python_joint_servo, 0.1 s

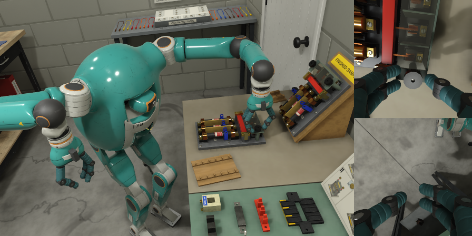R joints 105 121 -65 126 116 -95 -60, 331 -406 173, 0 0 -100, -5 100 0, 17, tips 0 -17 145, 12 16 146, -12 16 147. L joints 101 58 -62 86 91 -98 -83, 565 194 77, -1 1 -100, 68 73 0, 33, tips 0 25 145, 12 -25 147, -12 -25 146. Torso joints 409. Base. Camera 965 -594 772, -59 56 -59, 74 66 -11
right.servo_j([1.836, 2.111, -1.143, 2.191, 2.017, -1.659, -1.055])
right.gripper.move(0.017)
right.move_thumb(0.000, -0.017, 0.145)
right.move_index(0.012, 0.016, 0.146)
right.move_middle(-0.012, 0.016, 0.147)
left.servo_j([1.766, 1.021, -1.080, 1.506, 1.581, -1.719, -1.444])
left.gripper.move(0.033)
left.move_thumb(0.000, 0.025, 0.145)
left.move_index(0.012, -0.025, 0.147)
left.move_middle(-0.012, -0.025, 0.146)
torso.move(0.409)
base.move(0.000, 0.000, 0.000)

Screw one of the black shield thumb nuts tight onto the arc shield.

right.servo_j([1.838, 2.112, -1.140, 2.190, 2.019, -1.662, -1.055])
right.gripper.move(0.016)
left.servo_j([1.780, 1.028, -1.097, 1.505, 1.597, -1.708, -0.931])
torso.move(0.408)
